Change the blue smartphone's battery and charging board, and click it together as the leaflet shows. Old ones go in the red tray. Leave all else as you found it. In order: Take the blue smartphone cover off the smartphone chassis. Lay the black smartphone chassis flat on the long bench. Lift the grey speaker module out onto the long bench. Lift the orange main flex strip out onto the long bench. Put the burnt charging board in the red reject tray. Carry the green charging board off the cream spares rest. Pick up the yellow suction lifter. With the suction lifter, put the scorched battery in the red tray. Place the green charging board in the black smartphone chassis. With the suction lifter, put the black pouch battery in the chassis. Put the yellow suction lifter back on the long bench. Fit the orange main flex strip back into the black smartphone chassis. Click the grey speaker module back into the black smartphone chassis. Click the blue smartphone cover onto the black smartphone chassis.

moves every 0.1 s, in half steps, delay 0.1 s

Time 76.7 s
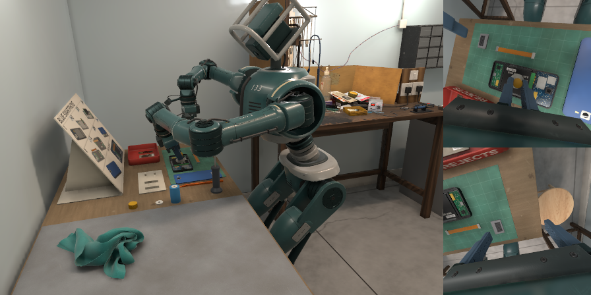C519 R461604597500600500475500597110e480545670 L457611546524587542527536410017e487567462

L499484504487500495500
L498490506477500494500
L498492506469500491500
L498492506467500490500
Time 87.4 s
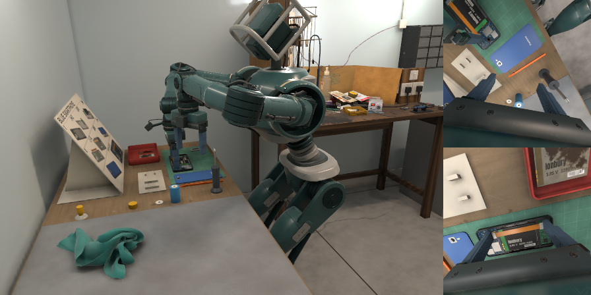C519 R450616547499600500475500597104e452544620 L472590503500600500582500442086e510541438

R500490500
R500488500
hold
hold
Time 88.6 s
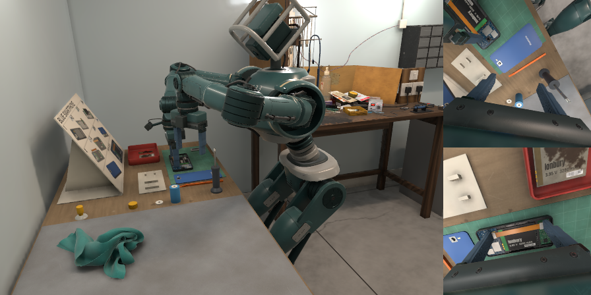C519 R450616547499600500475500597104e452544620 L472590503500600500582500442086e510541438

hold
hold
hold
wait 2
R499496502
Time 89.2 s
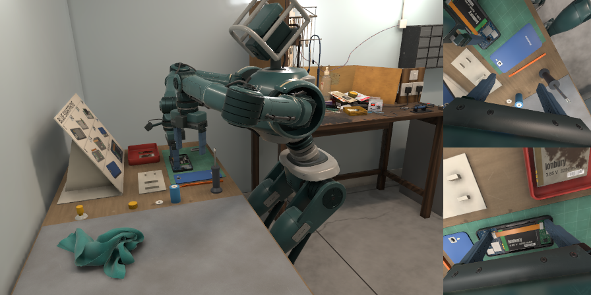C519 R450616547499600500475500597110e452544620 L472590503500600500582500442086e510541438

R502478507
R507460515
R519466546
R532482576501502498460
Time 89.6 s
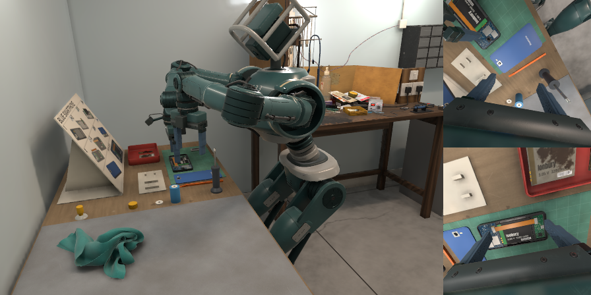C519 R451610550499600500475500597110e453542622 L472590503500600500582500442086e510541438

R539494591501502498460e527490589
R542498594501500498460
R542500594501498498460
R539502591500500500460
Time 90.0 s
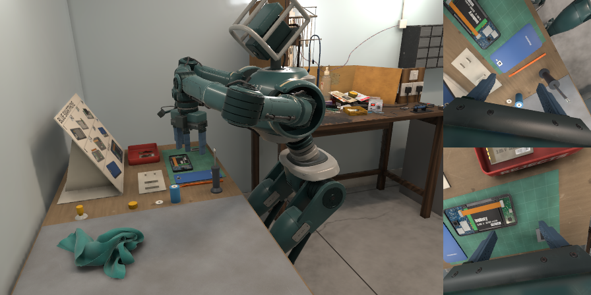C519 R459609567500600500476500597088e459540641 L472590503500600500582500442086e510540438

R531506571500500500460
R521512546503500499468
R511510523
hold
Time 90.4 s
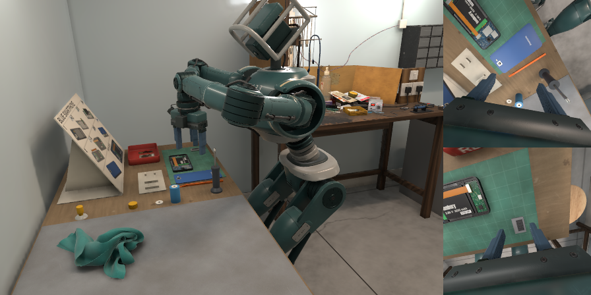C519 R466610582499600499475500597052e468543657 L472590503500600500582500442086e510540438

hold
R500500500
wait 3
R499514502
R499528502
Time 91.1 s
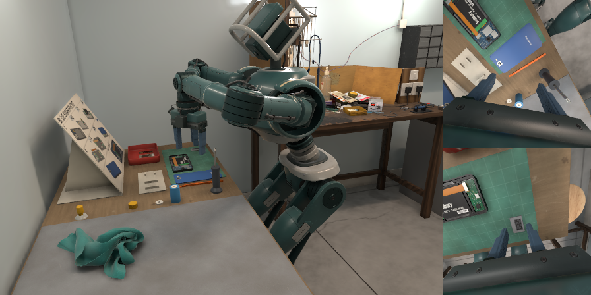C519 R466610583500600500475500597038e468543657 L472590503500600500582500442086e510540438

R501526503
R500518500
R500514500e498500495
R500512500
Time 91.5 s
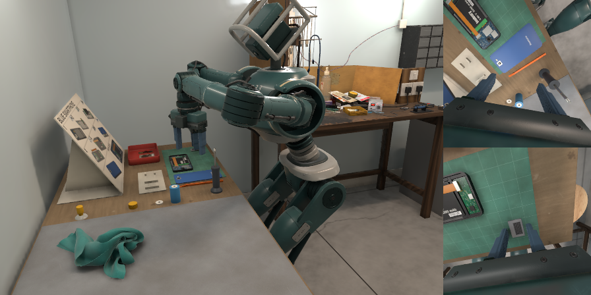C519 R466615584500600500475500597038e467546657 L472590503500600500582500442086e510540438

R500506500
hold
R500500500
R500500500500500500462
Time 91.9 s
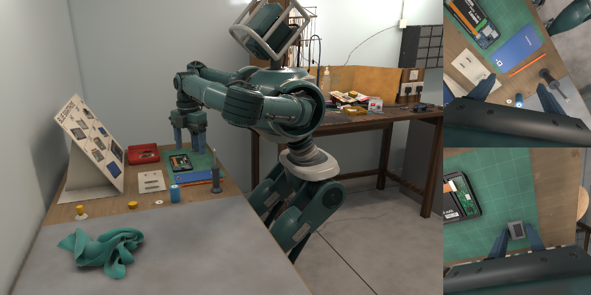C519 R466617584500600500475500597038e467546657 L472590503500600500582500442086e510540438

hold
hold
hold
hold
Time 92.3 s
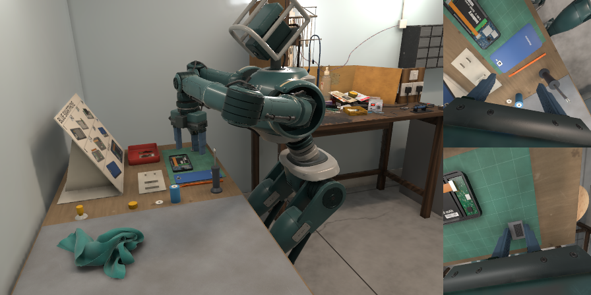C519 R466617584500600500475500597028e467546657 L472590503500600500582500442086e510540438

hold
R499478497 L500506504500508500500
R494460487 L503512510500514500500
R477470458 L505520515500522500500
R462492430 L505530521498532499500
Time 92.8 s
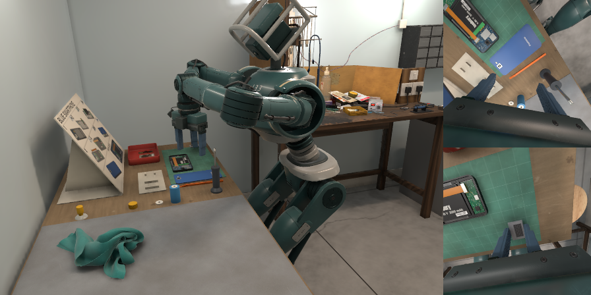C519 R465612581500600500476500597028e467544656 L472592504500600500577500436086e509541438

R457504420e456492422 L506540525498542499500
R461506426497500501500e466492424 L506544530500550500500
R471504445 L507542532500550500500
R481502465 L506540530500544500500
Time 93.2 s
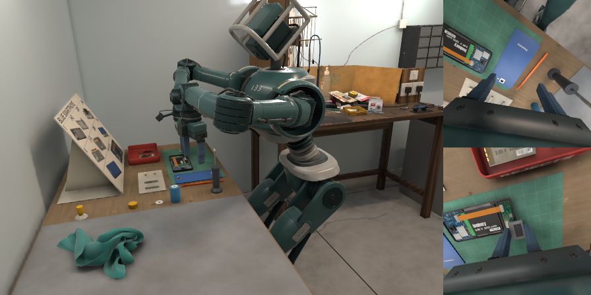C519 R456612565500600500475500597028e458542640 L474601510500600500551500414086e504545441

R491500484 L504532523500534500500
L503522516500526500500e488508509
R500500500 L503514510502516501500e496498505
L502508505500508500500e497500503
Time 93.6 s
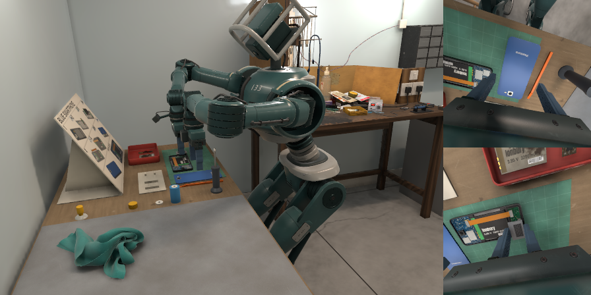C519 R454612562500600499475500597028e456541635 L475607515500600500529500404086e500549444

L501502503500504500500
hold
L500500500
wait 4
R500508500 L500520500
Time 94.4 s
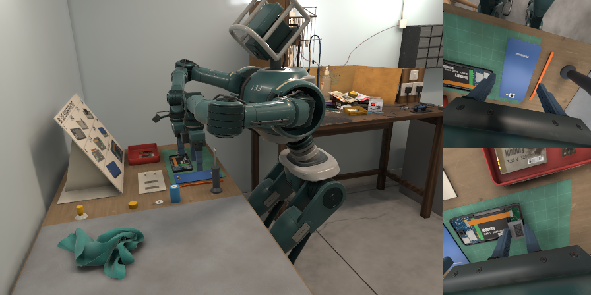C519 R454612562500600499475500597028e456542635 L475608515500600500526500403086e500549444

R500516500501500503500 L502538501
R498516499 L504540501
R500510500 L502532501
R500506500 L500524500
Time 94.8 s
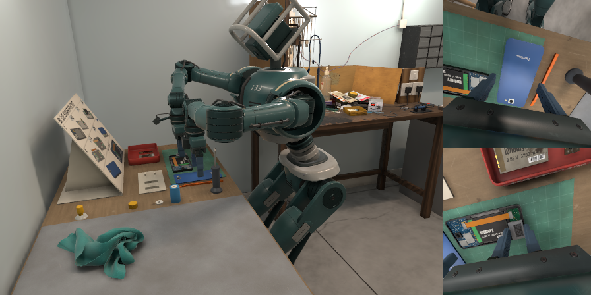C519 R454615562499600500475500597028e456543635 L475613515500600500526500404086e499552444

R500502500500500500510 L500518500
R500502500500500500506 L500510500
hold
hold
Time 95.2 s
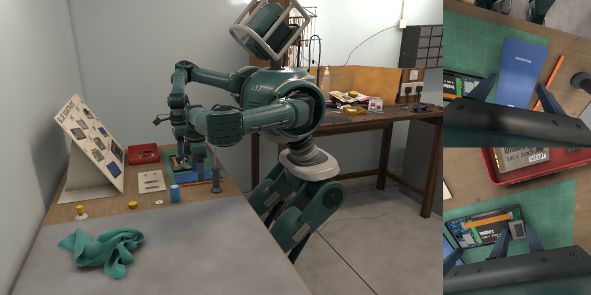C519 R454615562499600500476500597034e456543635 L475618515500600500526500404086e499554444

L500500500500500500460
L500500500500500500460
L500500500500500500460
L500500500500500500460
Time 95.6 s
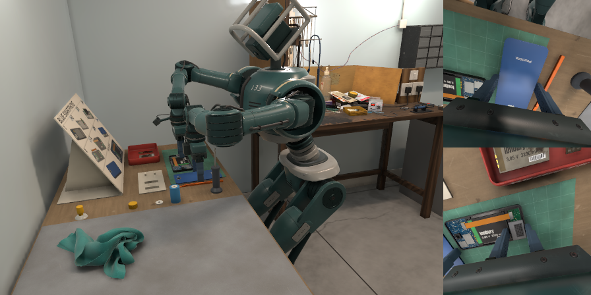C519 R454615562499600500476500597034e456543635 L475618515500600500526500404075e499554444

R500500500 L500500500500500500490
R500494500 L500500500500500500490
R500486500500502500475 L500500500500500500490
R500488500
hold
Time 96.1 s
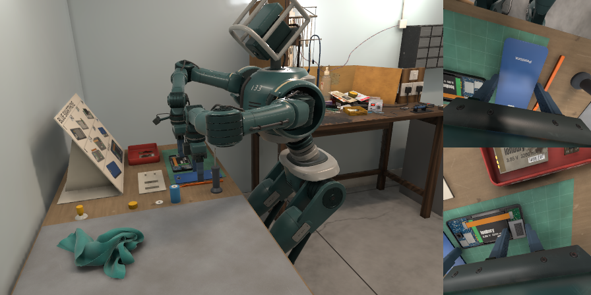C519 R454614562499600500476500597033e456542635 L475618516500600500526500404075e499554444

hold
hold
hold
hold
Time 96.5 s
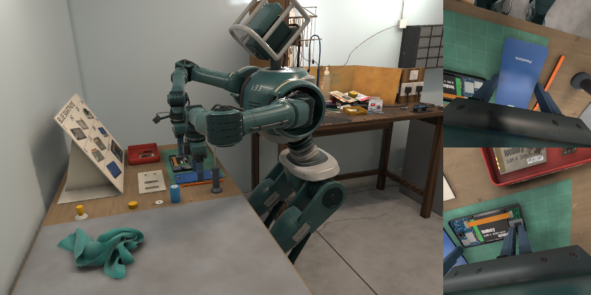C519 R454613562499600500476500597008e456542635 L475618516500600500526500404075e499554444

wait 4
R500506500
R500514500
R500516500
R500516500
R500522500
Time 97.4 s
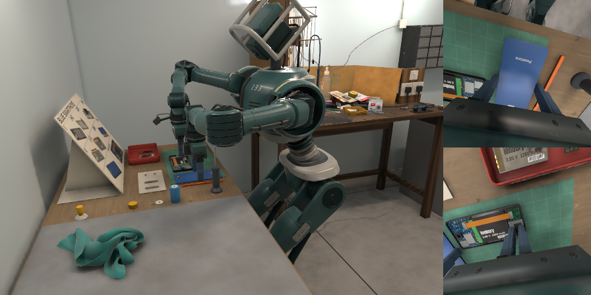C519 R454615562498600500476500597008e456543635 L475618516500600500526500404075e499554444

R500524500
R500524500
hold
R500514500
R500504500
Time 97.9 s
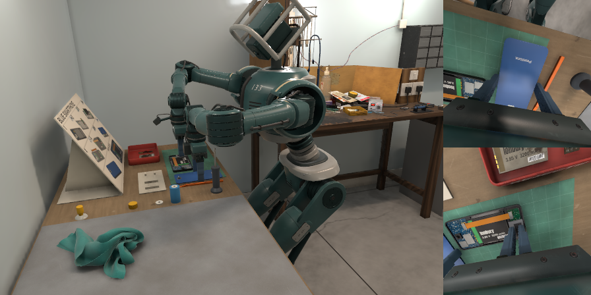C519 R454615562498600500476500597008e456543635 L475618516500600500526500404075e499554444

R500496500
R500486500500500500540
R500472500500500500540
R500466500500500500536
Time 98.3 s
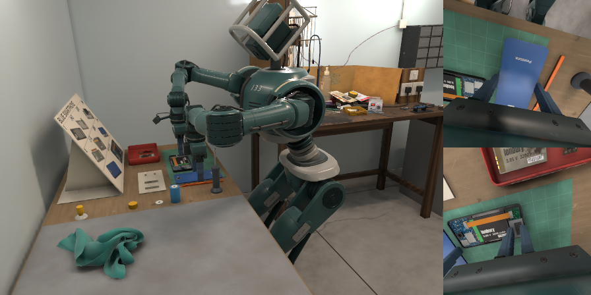C519 R454613562499600500476499597018e456543635 L475618515500600500526500404075e499554444

R500478500
R500492500
hold
hold
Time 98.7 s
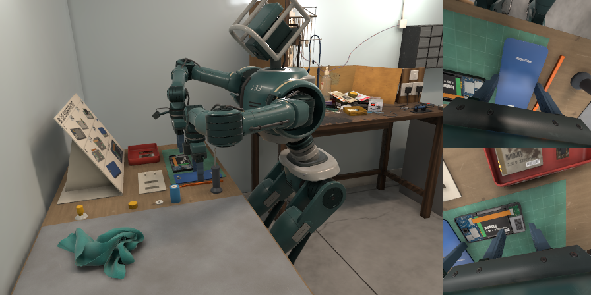C519 R455609562499600500476500597049e457541636 L475618515500600500526500404075e499554444

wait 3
R500476504e507482505 L500472500
R501452513500504500510 L498450506500494500500
R504444540500514500500 L497460520500478500500
R505446568501524498500 L493480536500462500500
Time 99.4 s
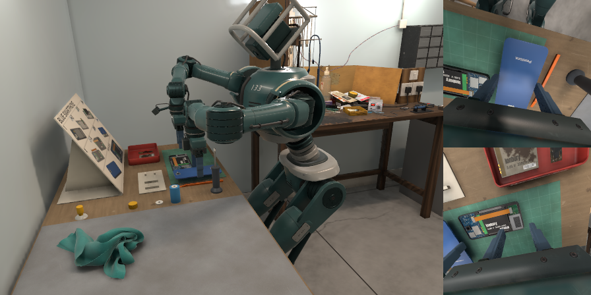C519 R455603563499600500478499597055e458537637 L475613516500600500528500404075e499551445

R507448586501530498500 L492492546500450500500
R509452593500532500500 L492498550500444500500e466486545
R508454595500534500500 L491500552500444500500
R509454593501534498500e567510580 L491500552502442501500
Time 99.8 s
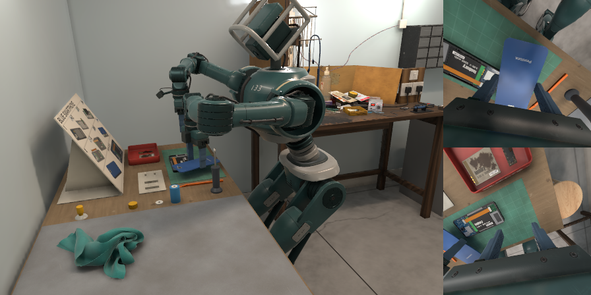C519 R456593578499600500496500600060e469536655 L474610524500600500555500417075e493549453

R509458586501530498500e563512566 L491502552502442501500
R507464575501526498500e555518554 L491502552500442500500
R503474555501520498500 L491500552500442500500
R503484533503512499500 L491500552502442501500
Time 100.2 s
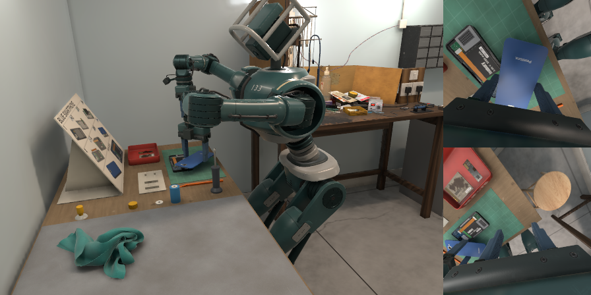C519 R458583598499600499520501598060e483539670 L472610536500600499586500449075e486547464

R501494513 L491500552502442501500
R500498504 L491500552502444501500
R500500500500500500500 L491500548502448501500
L494502540500452500500
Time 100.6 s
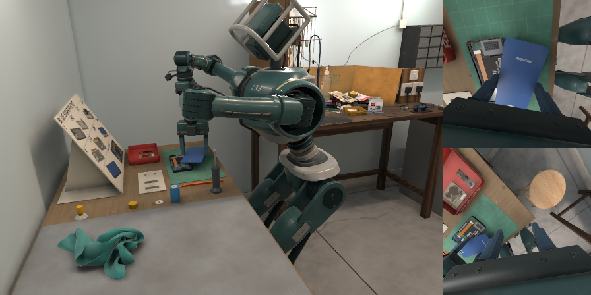C519 R459580604500600500527500596060e486541673 L470610549500600500600500496075e482546475

L495508530500464500500
L496512518502480501500
L499510508502492501500
hold
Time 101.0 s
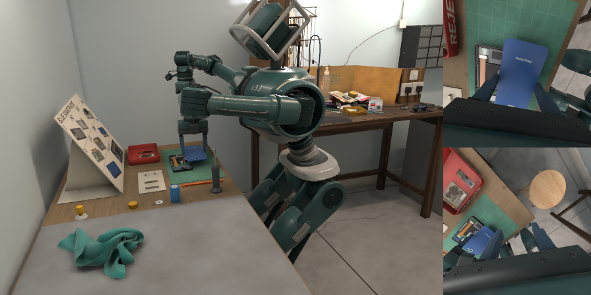C519 R459580604500600500527500596060e486541673 L469612556500600500597500524075e480547482

L500500500500500500500
hold
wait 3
L483502487
L467506475
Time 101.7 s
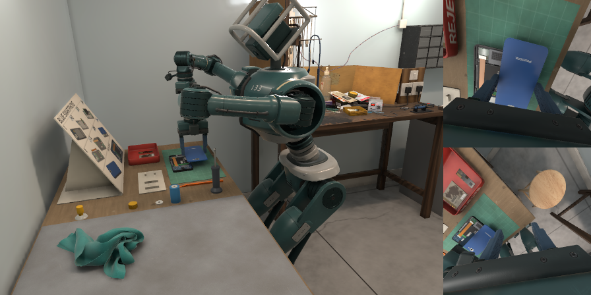C519 R459580604500600500527500596060e486541673 L469612556500600500597500525075e480547482

L459508468498498499500
L459506468
L462506471
L468508476
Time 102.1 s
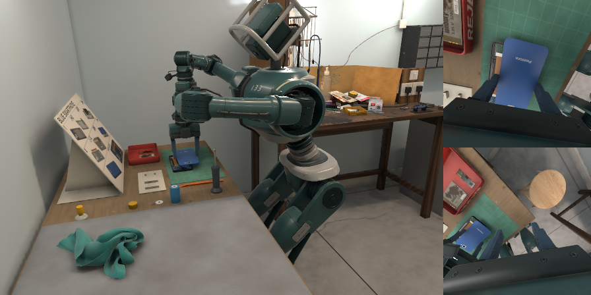C519 R459580604500600500527500596060e486541673 L461614550500600499597500525075e480549478

L482510485
L493512495
L498512499
L500512500
